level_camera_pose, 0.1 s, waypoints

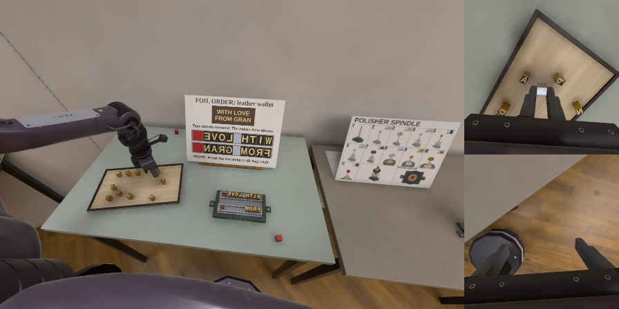R 660 569 -39, 0 100 0, 83 0 -56, 110. L -324 589 416, 0 100 0, 56 0 -83, 16. Base. Head 11 49. Camera 655, 0 75 66, 100 0 0
R665642240500600500583500444110 L419647354500600500556500417016 B500500500 E500500

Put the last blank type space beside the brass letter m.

L422642352500600500556500417000 E499500
